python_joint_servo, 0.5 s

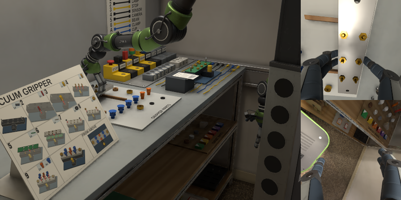R joints 14 -34 75 14 -48 15, 148 -235 720, 44 -24 -87, 64 -59 49, 126, tips 0 -75 146, 12 74 147, -12 74 147. L joints 6 25 56 -11 -43 -163, 665 299 923, -2 0 -100, 95 31 -2, 53, tips 0 36 145, 12 -35 146, -12 -35 147. Torso joints 823. Base. Camera -559 1176 1440, 66 -67 -35, -71 -70 1
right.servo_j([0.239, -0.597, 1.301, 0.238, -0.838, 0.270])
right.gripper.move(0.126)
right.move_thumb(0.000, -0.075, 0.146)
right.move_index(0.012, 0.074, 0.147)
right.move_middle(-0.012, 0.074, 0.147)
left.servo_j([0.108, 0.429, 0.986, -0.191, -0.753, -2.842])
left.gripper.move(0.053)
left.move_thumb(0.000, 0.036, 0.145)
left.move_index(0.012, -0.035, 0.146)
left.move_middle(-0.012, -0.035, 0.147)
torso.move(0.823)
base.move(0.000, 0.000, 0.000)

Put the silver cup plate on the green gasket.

right.servo_j([0.245, -0.596, 1.299, 0.237, -0.838, 0.265])
left.servo_j([-0.043, 0.250, 1.468, -0.219, -1.053, -2.806])
left.gripper.move(0.039)
left.move_thumb(0.000, 0.000, 0.132)
left.move_index(0.012, -0.006, 0.138)
left.move_middle(-0.012, -0.006, 0.139)
